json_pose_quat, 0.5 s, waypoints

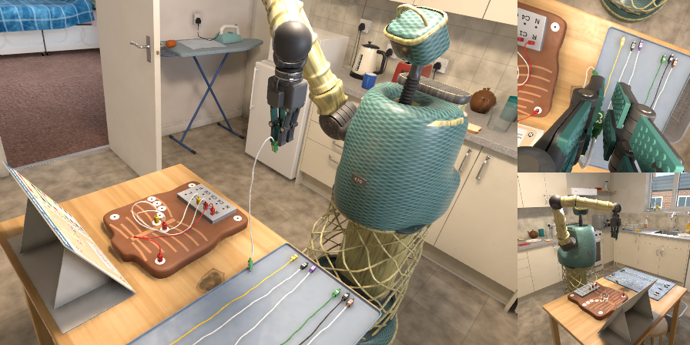R 607 -28 457, -10 0 -100, -11 99 1, 11. Base. Camera 1241 535 846, -61 -60 -51, -75 65 12
{"arm": {"position": [0.607, -0.028, 0.457], "rotation": [0.048, 0.053, -0.997, 0.000], "gripper": 0.011}, "base": [0.000, 0.000, 0.000]}

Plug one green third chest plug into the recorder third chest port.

{"arm": {"position": [0.623, -0.026, 0.471], "rotation": [0.021, 0.054, -0.998, -0.001], "gripper": 0.000}}
